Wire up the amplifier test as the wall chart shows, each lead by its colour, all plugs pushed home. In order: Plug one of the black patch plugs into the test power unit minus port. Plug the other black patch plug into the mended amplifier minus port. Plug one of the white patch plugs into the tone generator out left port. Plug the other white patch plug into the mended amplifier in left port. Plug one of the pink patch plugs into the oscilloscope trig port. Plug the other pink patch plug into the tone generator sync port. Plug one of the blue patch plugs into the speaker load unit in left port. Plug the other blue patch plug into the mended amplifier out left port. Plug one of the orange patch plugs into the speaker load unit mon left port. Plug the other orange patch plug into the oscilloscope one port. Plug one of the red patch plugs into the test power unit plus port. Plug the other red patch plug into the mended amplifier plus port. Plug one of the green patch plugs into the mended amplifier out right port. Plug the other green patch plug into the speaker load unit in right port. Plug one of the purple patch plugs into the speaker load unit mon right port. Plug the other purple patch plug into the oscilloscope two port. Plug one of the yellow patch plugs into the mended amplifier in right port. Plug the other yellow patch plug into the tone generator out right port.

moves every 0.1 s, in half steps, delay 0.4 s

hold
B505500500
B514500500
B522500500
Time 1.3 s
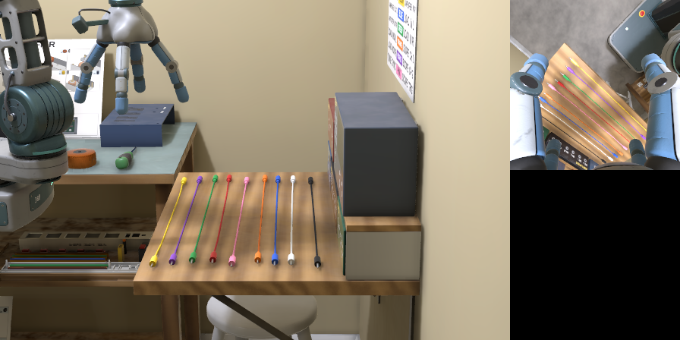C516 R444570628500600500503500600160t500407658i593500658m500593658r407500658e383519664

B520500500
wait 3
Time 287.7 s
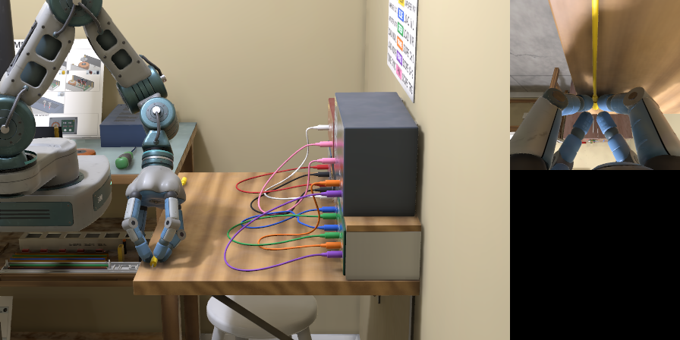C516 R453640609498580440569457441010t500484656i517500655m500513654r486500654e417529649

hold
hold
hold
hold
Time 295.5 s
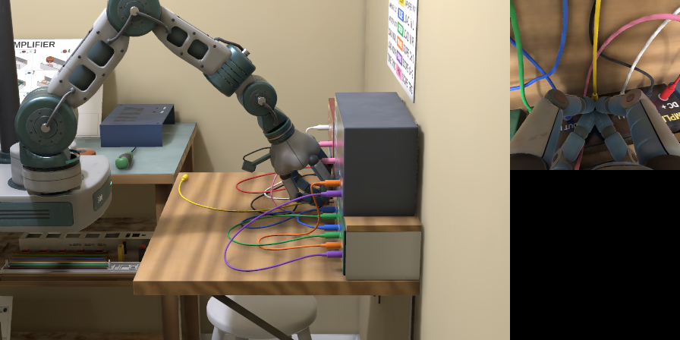C516 R533633669550585516563451560003t500486655i514500655m500508653r491500653e444534647

R515496499500508460500
R520496499500508460500
R520498499498508461500
R522496500499508467500
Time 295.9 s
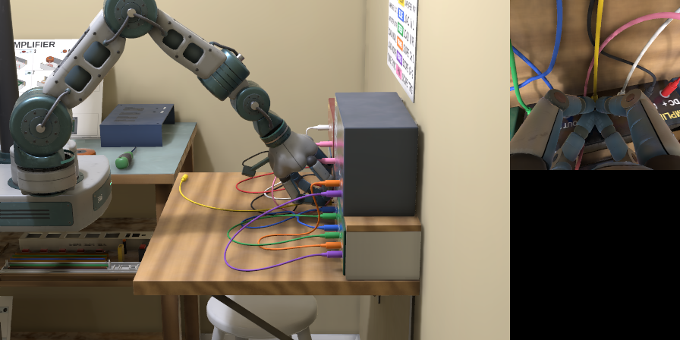C516 R534633669560579515559444558003t500486655i514500655m500508653r491500653e443535648

hold
hold
hold
R515498499t500519488i471500479m500476482r525500481
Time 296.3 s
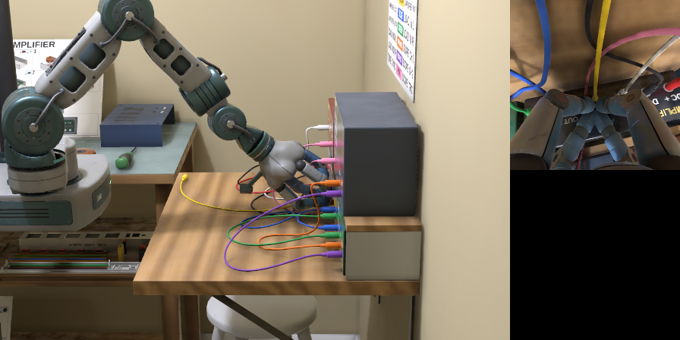C516 R535633669578562510547432557003t500486655i514500655m500508653r491500653e440537651

R506500499t500508495i485500491m500491493r510500493
R504500500t500495501i503500500m500509502r492500502
R502500499t500490502i510500502m500515504r486500504
R498502501t500489503i511500503m500514505r487500504
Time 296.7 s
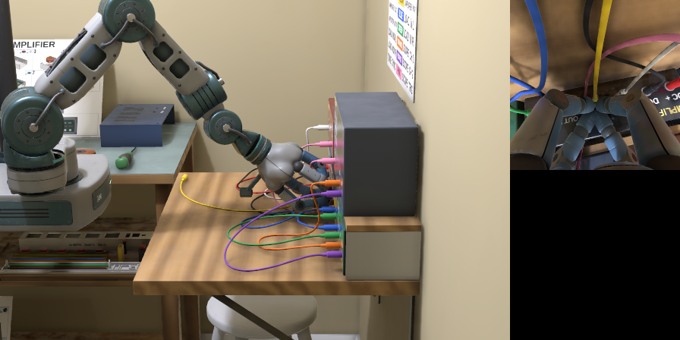C516 R535633669580560510545431556003t500486655i514500655m500508653r491500653e441538652

R494500501t500490503i512500504m500512505r487500505
R489488501t500495501m500511504r488500504
R482472500t500500501i501500500m500510503r490500503
R466456504t500502499m500508502r492500502
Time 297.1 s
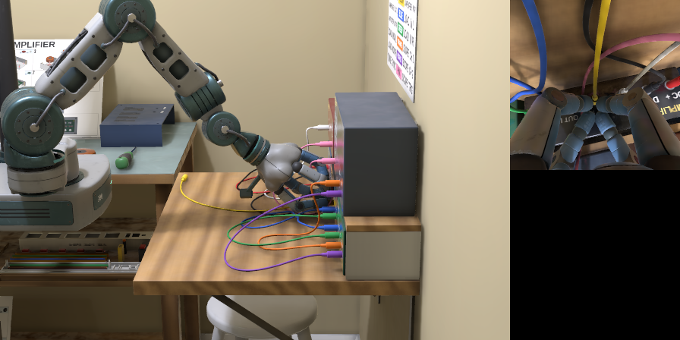C516 R535633669581558509544430556011t500483655i516500655m500513653r487500654e440538653

R453446510496496502500i498500499m500501500
R449446519491486509500i498500500m500497500r498500501
R453452530486476516500m500496499r500500501
R456454538482470518500r502500500
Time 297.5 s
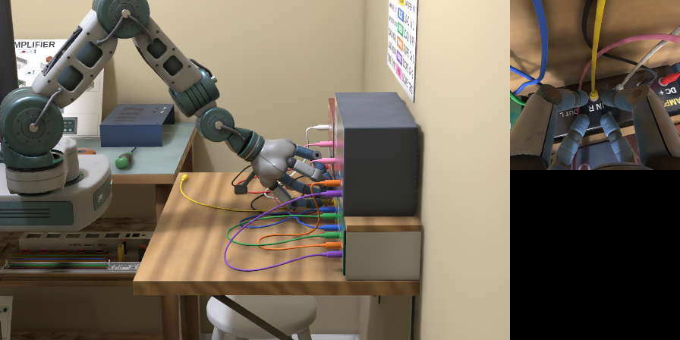C516 R531630669581557509544429556032t500474658i526500658m500526658r474500658e437536653

R456456542480470519500r503500499
R456460542481470521500r504500499
R454464543481470521500r504500499
R453468544482468518500r503500499
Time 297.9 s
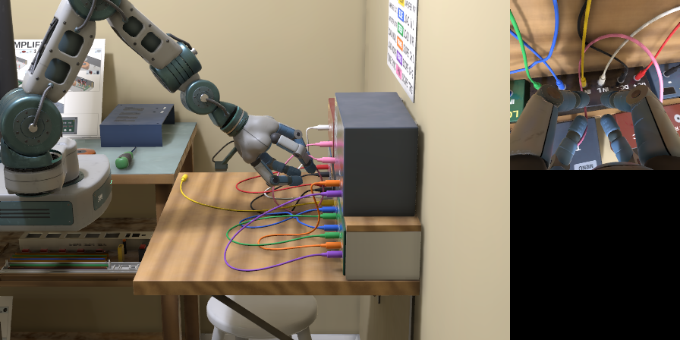C516 R521619674575564514542437565029t500476657i524500658m500525658r471500659e425527650

R448474548487466513500
R444482553493464508500
R440488555497462504500
R436494556498460501500
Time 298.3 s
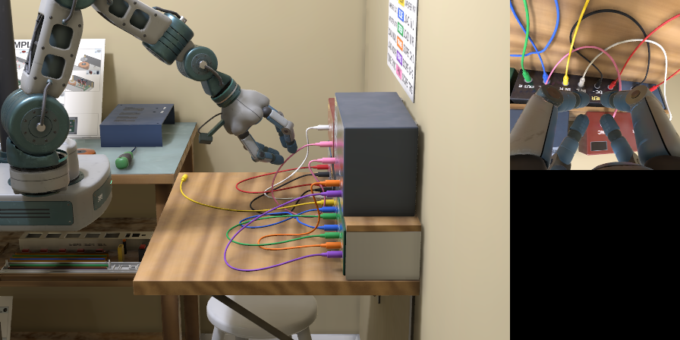C516 R511611683562576519533452581029t500476657i524500658m500524657r475500658e416522647

R435498557500460500500
R435500557501460502500
R435500557501460502500e486502498
R437502558500460500500e489504501
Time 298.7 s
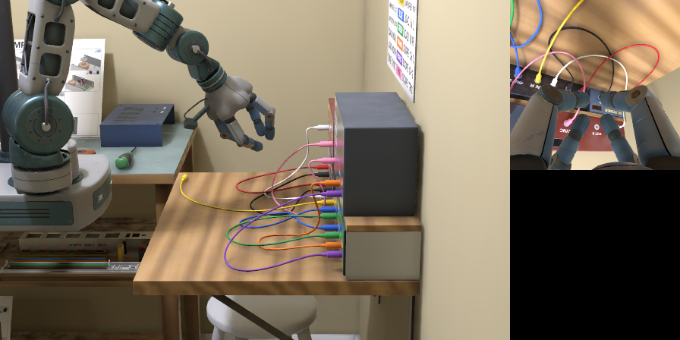C516 R501608693553580529516457589029t500476657i524500658m500524657r476500658e411519645

R436504556500460500500
R437510558501460502500
R438520555501460502500
R435530557501460502500
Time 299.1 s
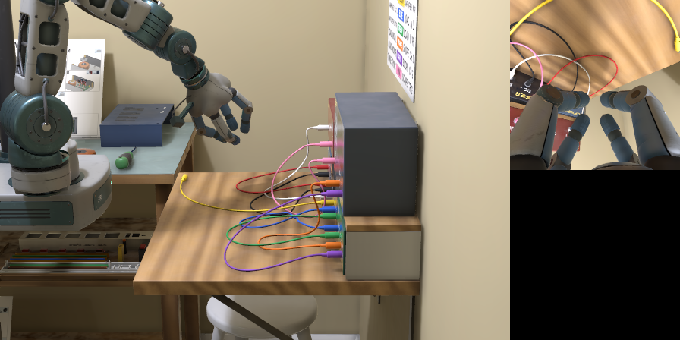C516 R485608707541580544487458590029t500476657i524500658m500524657r476500658e407519644

R436540559500460500500
R437548558500460500500
R440550555500464500500
R455550540501474502500
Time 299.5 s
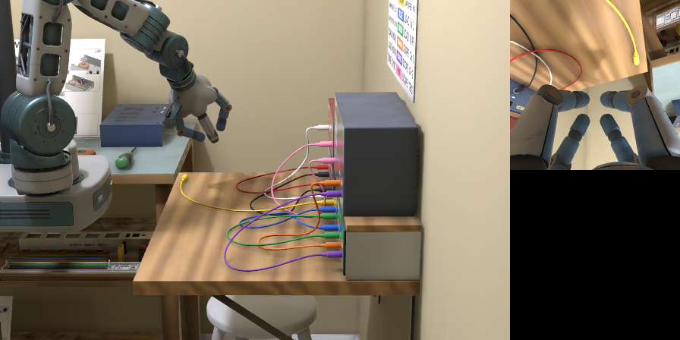C516 R471611720527580554461458582029t500476657i524500658m500524657r476500658e408519645

R471546523501482502500
R487530511
R496512504
hold
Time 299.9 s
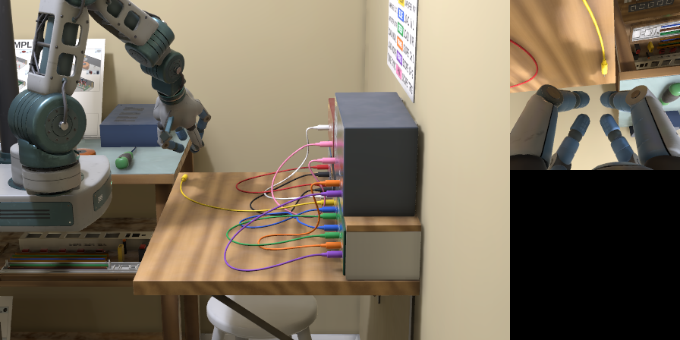C516 R458621732511580559441458569029t500476657i524500658m500524657r476500658e415521652

hold
hold
R502522504500498500500
R503544505
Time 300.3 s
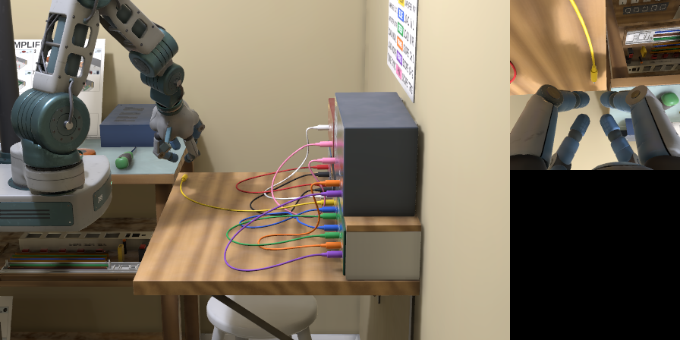C516 R455626734508580560437457565029t500476657i524500658m500524657r476500658e420522656

R504552504t500500501
R503542501
R500530500e513516516
R500522500e505514511
R500516500
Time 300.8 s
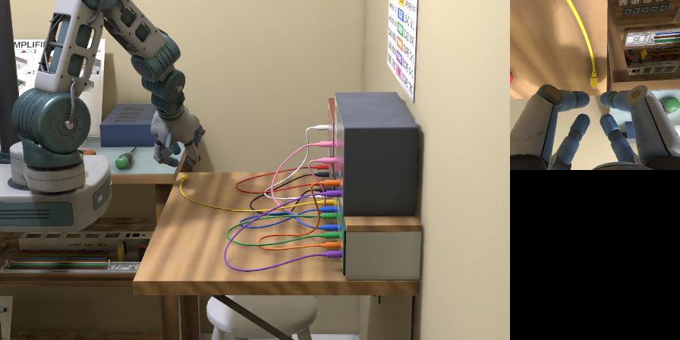C516 R456631735507580560437457565029t500476657i524500658m500524657r476500658e423524659

R500512500
R500510500
R498512501i501500500
R498512501t500504501i496500501m500495500r505500500
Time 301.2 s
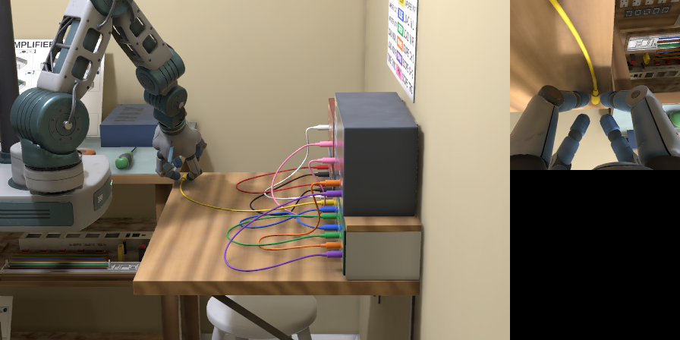C516 R456638735507580560437457565029t500476658i524500658m500524657r476500658e427527663

Rt500503501i497500501
Rt500503501m500495500r505500500
Rt500499500i501500500m500499499r501500499
Rt500508496i488500494m500487493r514500493
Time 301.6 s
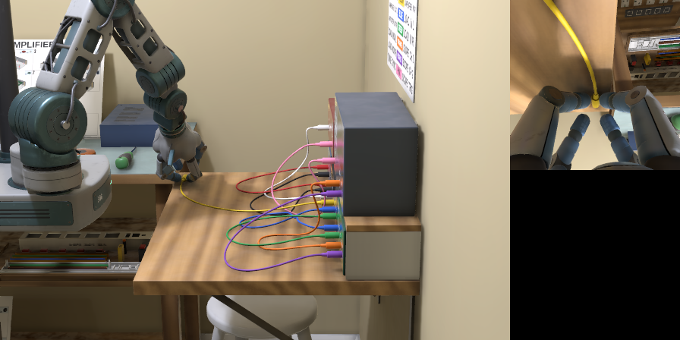C516 R456639735508580560437457565026t500479657i521500657m500524657r476500658e428528664

Rt500516491i476500486m500475485r525500485
Rt500519489i472500482m500472482r528500482
Ri472500482m500480486r520500486
Rt500520488i470500479m500478484r523500484
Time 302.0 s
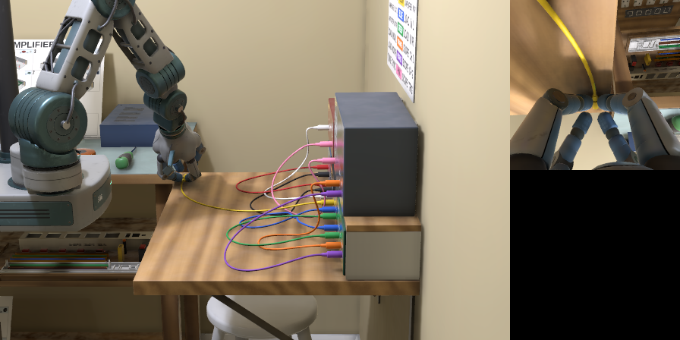C516 R456639735507580560437457565017t500483657i518500657m500519657r481500657e428528664

Rt500520487i469500477m500475481r525500481
Rr526500481
Ri468500477
Rm500475481
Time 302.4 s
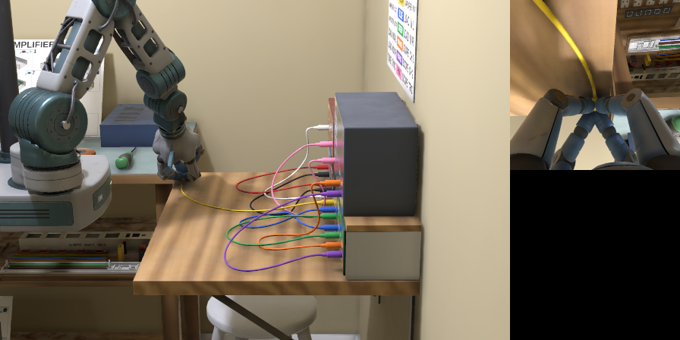C516 R456640735507580560437457565003t500487654i513500654m500509652r491500652e428528664

hold
R500502500
R500494500
R498484501
R498476501t500519489i471500480m500477484r523500483
R500472500t500513493i478500486m500484490r516500490
R500466500t500508496i486500492m500492495r508500495
R500464500t500507496i487500493m500493496r507500496
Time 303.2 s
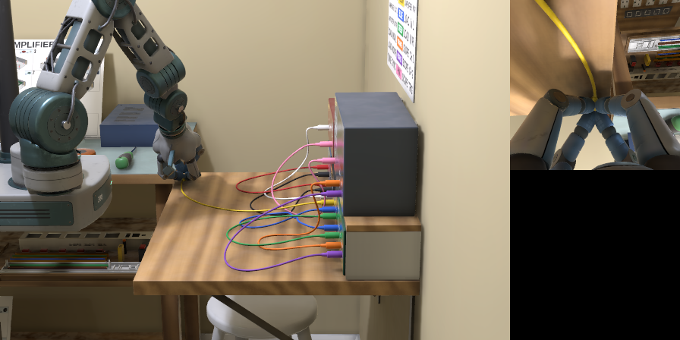C516 R456639735507580560437457565003t500487654i513500654m500509652r492500652e428528664

R500472500
R500484500t500508496
hold
hold
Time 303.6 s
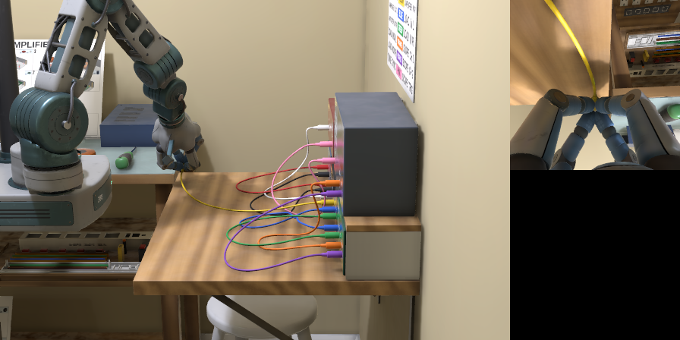C516 R456632735507580560437457565004t500486655i513500655m500510652r491500653e425525661

hold
hold
R508474498
R518452496500504500500
R530452492497518499500t500509495i485500491m500490494r510500494
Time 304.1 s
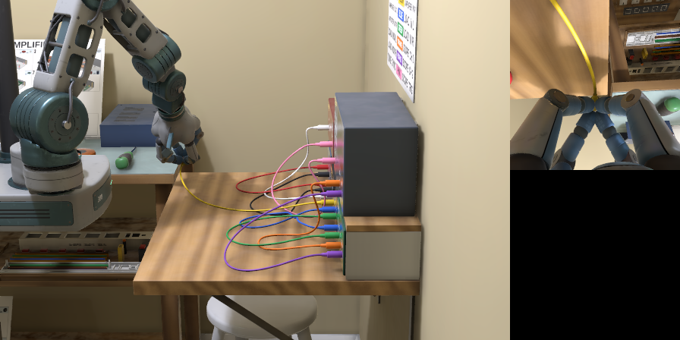C516 R456629735507580560437457565005t500486655i514500655m500510653r490500653e423524659

R542466490497532499500
R550478488498538501500
R555484486496538502500t500508496i487500492m500491495r509500495
R558484487496538502500m500492495r508500495
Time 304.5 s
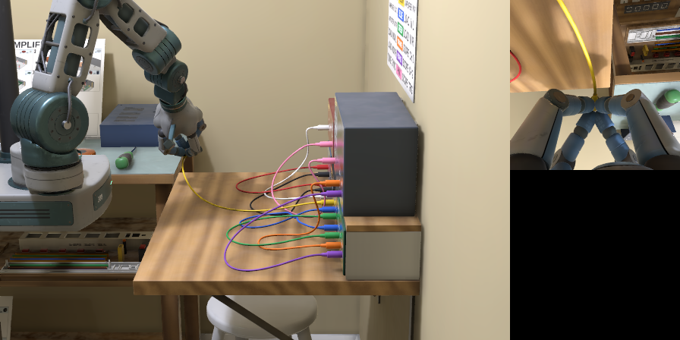C516 R458623734509580559439457566005t500486655i514500655m500510653r490500653e421523656

R558484487496538502500t500510495i483500490m500488493r512500493
R557484485498540501500t500508496i487500493m500492496r508500495
R557486485498540501500
R558484487498538501500t500509495i485500491m500490494r510500494
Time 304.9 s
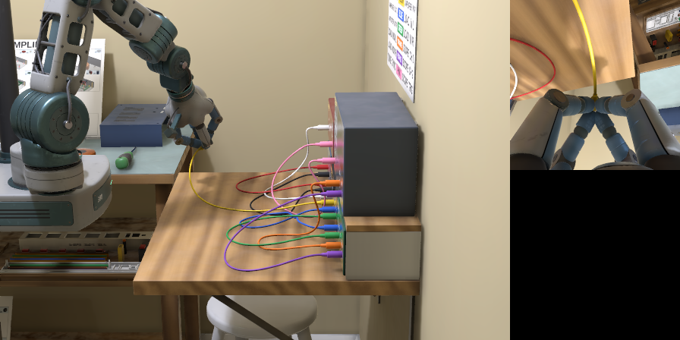C516 R468619732521581554456458580005t500486655i513500655m500510653r490500653e417521654

R558486487496538502500t500508496i486500492m500491495r509500495
R558486487496538502500i487500493m500492495r508500495e512510519
R558484487496538502500t500509495i485500491m500490494r510500494
R557484485498538501500t500508496i486500492m500491495r509500495
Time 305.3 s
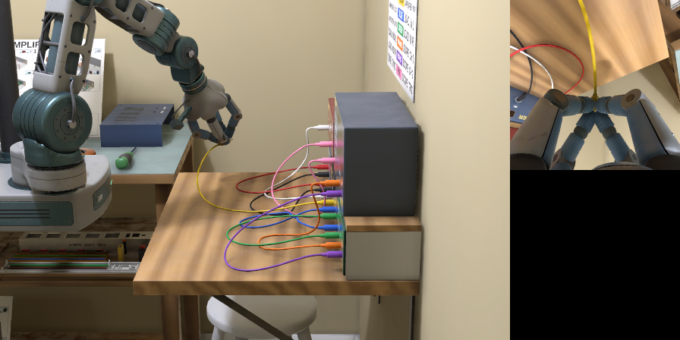C516 R482615728536583544484459590005t500486655i514500655m500510653r490500653e418521655

R560484486498538501500t500509495i485500491m500490494r510500494
R561486488496540502500t500508496i487500492m500491495r509500495
R559484488496540502500t500509495i485500491m500490494r510500494
R559486488499538503500t500512494i481500489m500486492r514500492
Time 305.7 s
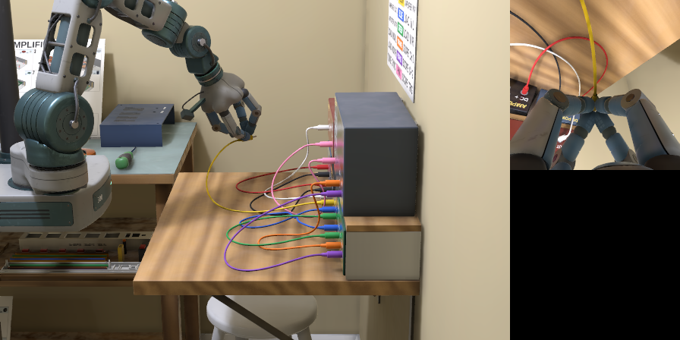C516 R495612724544584531510461592005t500486655i513500655m500510653r490500653e421523658

R558486487499538503500t500511494i483500489m500488492r512500492
R558488487498538501500t500508496i487500492m500492495r508500495
R559490488498536501500t500509495i485500491m500490494r510500494
R555496490498528501500t500512494i481500489m500487492r513500492
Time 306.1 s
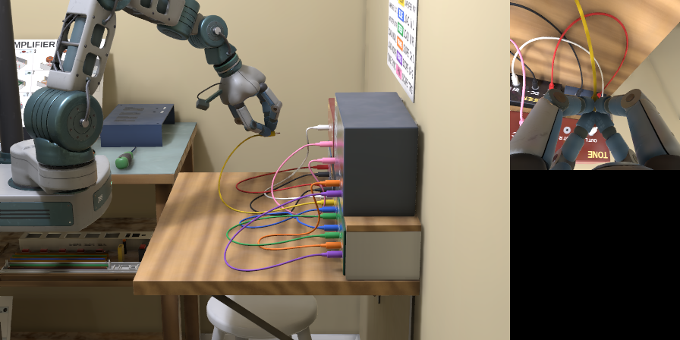C516 R507609721549585516537463585005t500486655i513500655m500510653r490500653e427524664

R550502493500516500500t500511494i483500489m500488492r512500492
R545508496t500508496i487500492m500492495r508500495
R539510498i487500493m500492496
R526508498
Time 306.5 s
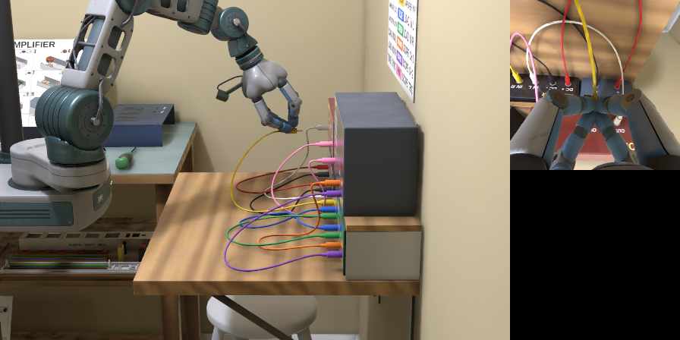C516 R520607718550587502559465573005t500486655i513500655m500510653r490500653e436527671

R510502502500500500500
hold
R500500500
hold
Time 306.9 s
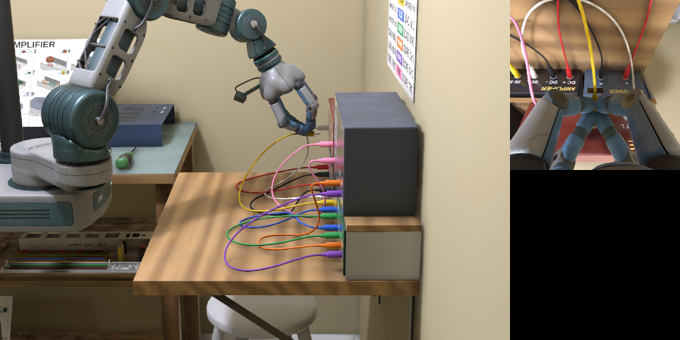C516 R528608717550587500562465570005t500486655i514500655m500510653r490500653e443530675

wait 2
R507498501
R515500499
R515500499
R513500500
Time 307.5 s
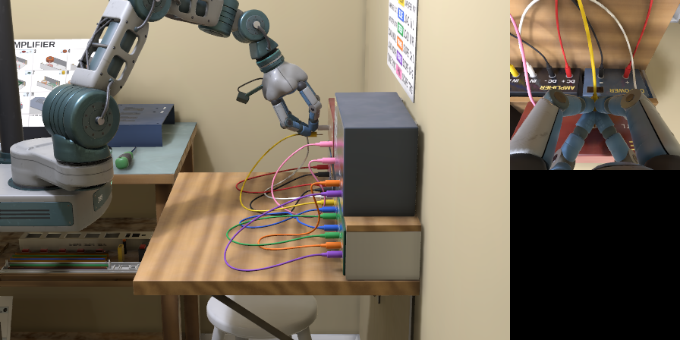C516 R530608717550587500562465570005t500486655i514500655m500510653r490500653e444531676

R509500500
R509500500
R509498500
R509498500
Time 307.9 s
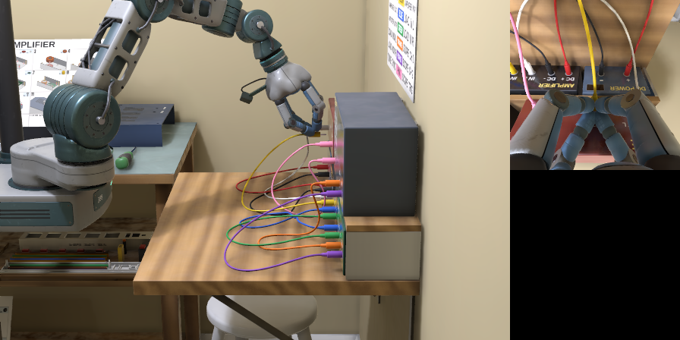C516 R532608717550587500562465570005t500486655i514500655m500510653r490500653e445532676

R509500500
R508500498
Rt500511495i483500490m500488493r512500493
Rt500513493i479500487m500484490r516500490
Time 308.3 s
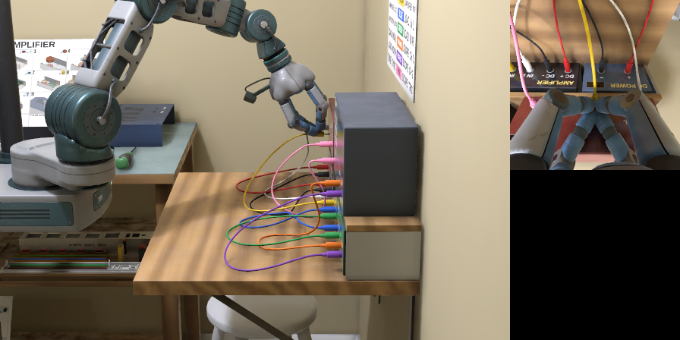C516 R534608717550587500562465570005t500486655i514500655m500510653r490500653e447532677

Rt500516491i476500484m500481487r519500487
Rt500518489i473500481m500478484r522500484
Rt500520486i470500477m500475481r525500481
R506498499501500497500t500521486i468500476m500474480r526500480
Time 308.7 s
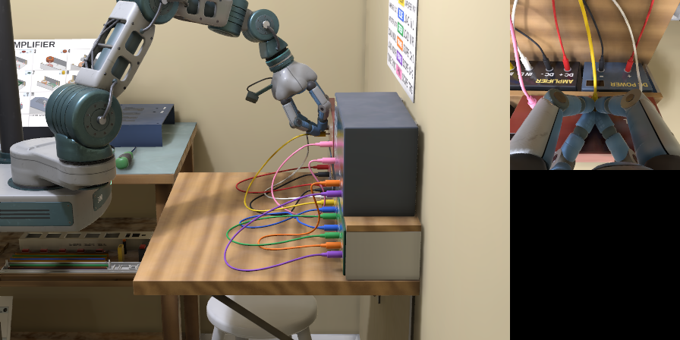C516 R535608717550587500562465570005t500486655i514500655m500510653r490500653e447532677

R511496499500500496500
R514496497500502487500
R512498496500502473500e476506496
R512494496500500464500
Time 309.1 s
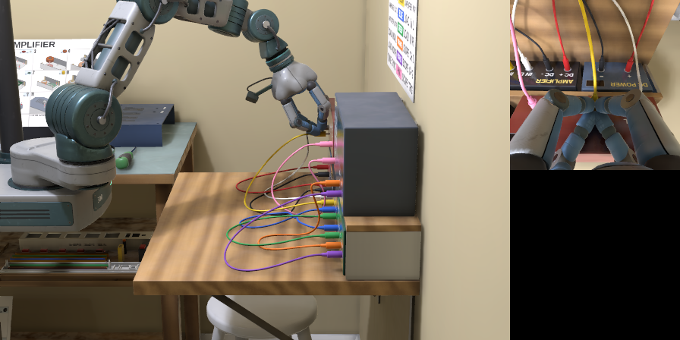C516 R535608717550587500562465570003t500486655i513500655m500509652r491500652e447532677

R513496496500500460500
R519498497500502460500
R521498496500502460500
R522498496501500466500
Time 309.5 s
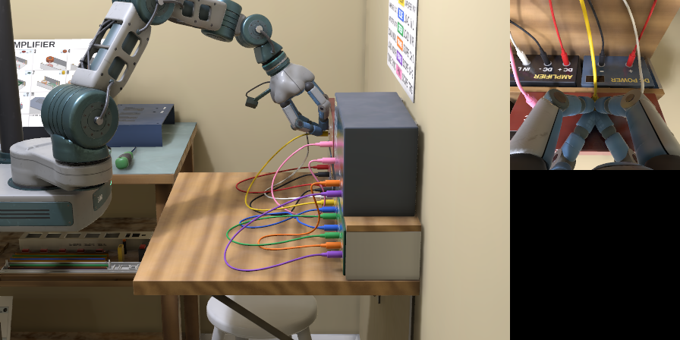C516 R536608717559580499558458570003t500486655i513500655m500509652r491500652e445533677

R522498496
hold
hold
R513498498t500519488i471500479m500478483r523500483
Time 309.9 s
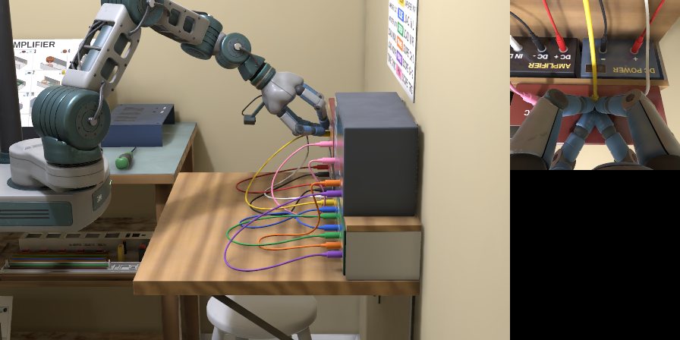C516 R537608717576565498547447571004t500486655i514500655m500509652r491500652e440534678

R506500499t500509495i485500491m500491494r509500494
R503500501500502496500t500496501i503500500m500508503r492500503
R500500500t500491502i510500502m500515505r485500505
R497502499t500489503i512500503
R496500497t500490503i512500504m500513505r487500505
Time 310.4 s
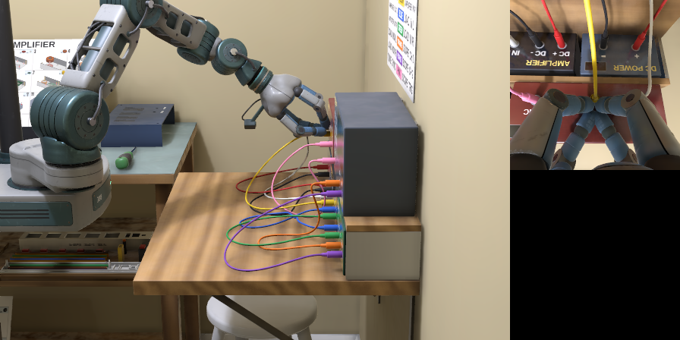C516 R537608717580560499543444571004t500486655i514500655m500509652r491500652e439535679

R493488499t500495501i506500501m500512504r488500504
R484474499t500495500i506500500m500517504r482500504
R468460498t500491499i509500499m500523502r476500502
R448454499i508500500m500515501r483500501
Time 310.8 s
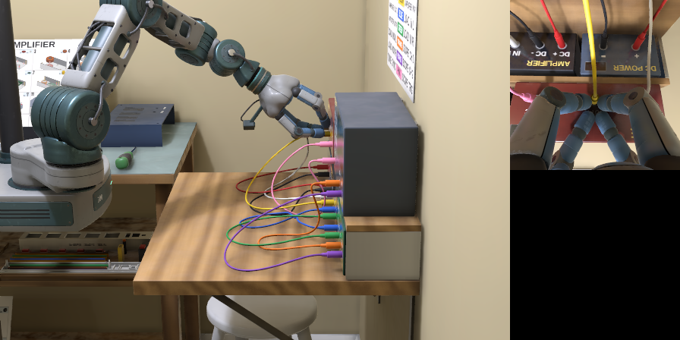C516 R536608717581559498543444571018t500478657i520500656m500515654r485500654e439535679

R424458500t500495500m500504500r495500500
R405468498t500495500i506500500m500501499r499500499
R398480484499502503500t500490500i511500500m500506499r495500499e451462464
R403488466501502506500e462460450
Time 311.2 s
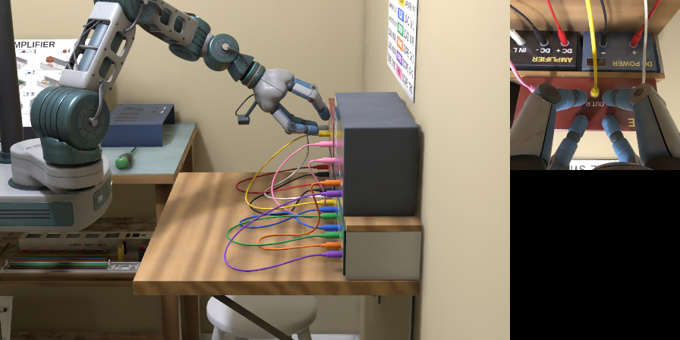C516 R532603717581559498543443571042t500471658i529500657m500532658r468500658e435532677

R418498443501502511500r495500500e470462430
R429504421499502516500e473470415
R436506411498502519500e469480406
R439508410501504520500
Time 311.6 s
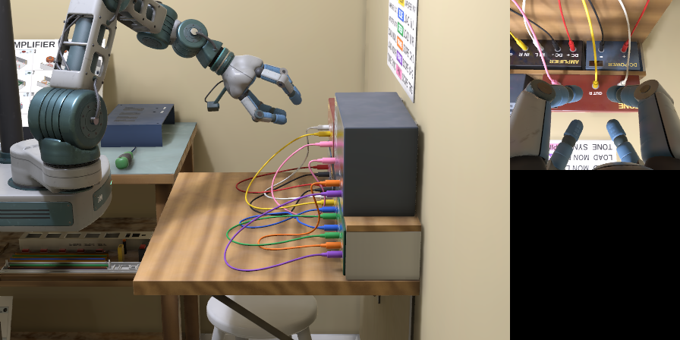C516 R514596716581559498543443571058t500462657i537500658m500539658r460500658e424525671

R442508411501504520500
R446506419500502518500e446500422
R465504448
R483502475
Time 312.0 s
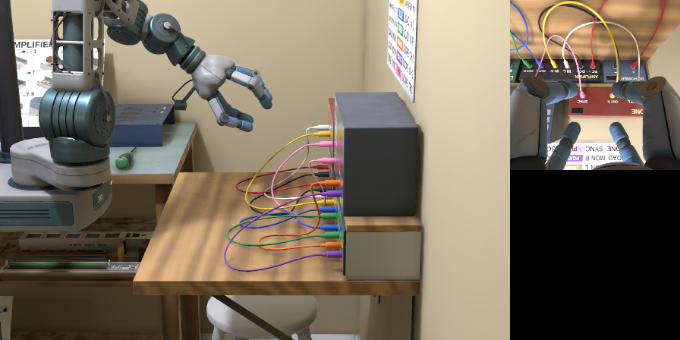C516 R498596701575566499548447570070t500456657i544500658m500545657r456500657e417519654

R496502493499502503500
hold
hold
hold
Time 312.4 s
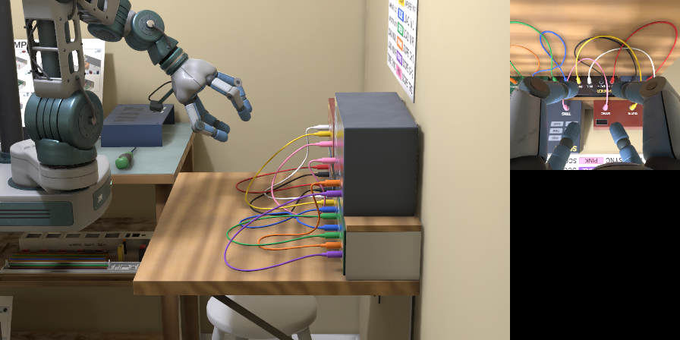C516 R487597686568573498554451569070t500456657i544500658m500545657r456500657e407518638

hold
hold
hold
hold
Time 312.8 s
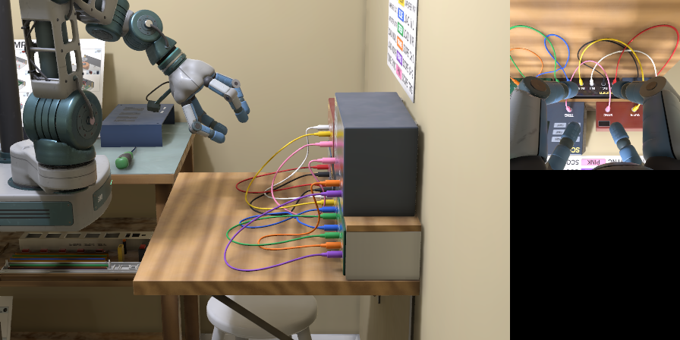C516 R486597685567574498555452569070t500456657i544500658m500545657r456500657e406518638

hold
hold
hold
hold
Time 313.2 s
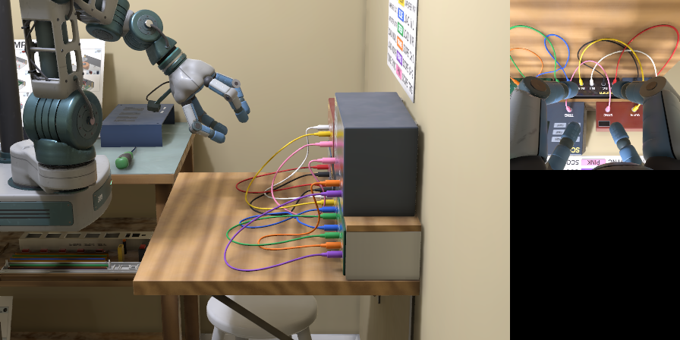C516 R486597685567574498555452569070t500456657i544500658m500545657r456500657e407518638

hold
hold
hold
hold
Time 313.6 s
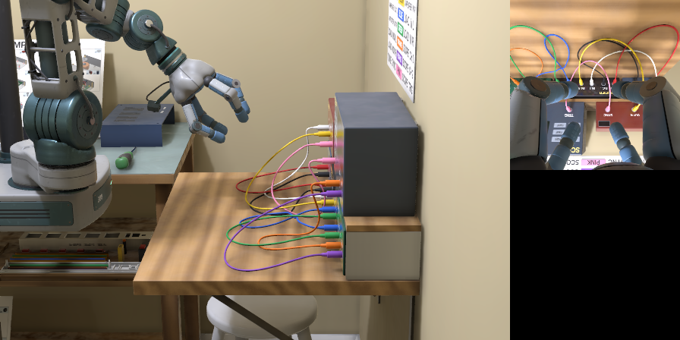C516 R486597685567574498555452569070t500456657i544500658m500545657r456500657e407518638

done
